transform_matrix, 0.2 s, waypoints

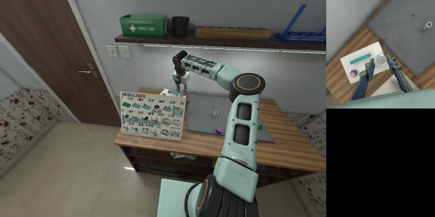R 682 93 181, 24 -14 -96, -51 -86 0, 40. Base. Camera 0 146 690, 69 9 -72, 13 -99 0
matrix: 0.825 -0.513 0.238 0.682 -0.493 -0.859 -0.140 0.093 0.276 -0.002 -0.961 0.181; gripper: 0.040
base: 0.000 0.000 0.000

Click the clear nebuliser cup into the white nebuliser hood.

matrix: 0.818 -0.525 0.236 0.677 -0.506 -0.851 -0.139 0.124 0.274 -0.006 -0.962 0.171; gripper: 0.031
